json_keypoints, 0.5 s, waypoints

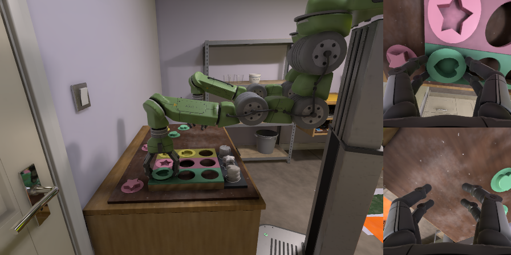R 565 -67 106, 0 0 -100, 98 -18 0, 59, tips 18 -38 147, 18 37 147, -18 37 147, -18 -37 146. L 538 360 61, 0 0 -100, -86 -52 0, 70, tips 18 42 147, 18 -45 147, -18 -45 147, -18 42 147. Base. Camera 171 895 456, 39 -86 -33, -91 -40 -3
{"right": {"points": [564.7, -67.0, 226.4, 526.0, -60.1, 106.3, 603.7, -74.2, 106.5], "thumb": [18.3, -37.7, 146.9], "index": [18.4, 37.2, 147.0], "middle": [-18.4, 37.1, 146.9], "ring": [-18.4, -36.8, 146.2]}, "left": {"points": [538.6, 360.3, 181.0, 499.8, 337.2, 61.0, 577.1, 383.8, 61.0], "thumb": [17.8, 41.6, 146.9], "index": [18.4, -44.7, 146.8], "middle": [-18.4, -44.8, 146.8], "ring": [-18.4, 41.8, 146.8]}, "base": [0.0, 0.0, 0.000]}

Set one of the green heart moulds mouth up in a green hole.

{"right": {"points": [564.6, -67.3, 226.4, 526.2, -60.3, 106.3, 603.6, -74.2, 106.5], "index": [18.4, 37.1, 147.0], "middle": [-18.4, 37.0, 147.0], "ring": [-18.4, -37.2, 146.0]}, "left": {"points": [538.5, 360.3, 181.0, 496.7, 335.2, 61.0, 580.2, 385.7, 61.0], "thumb": [17.8, 45.5, 147.0], "index": [18.4, -48.8, 146.8], "middle": [-18.4, -48.7, 146.8], "ring": [-18.4, 46.1, 147.1]}, "base": [0.0, -0.1, 0.000]}
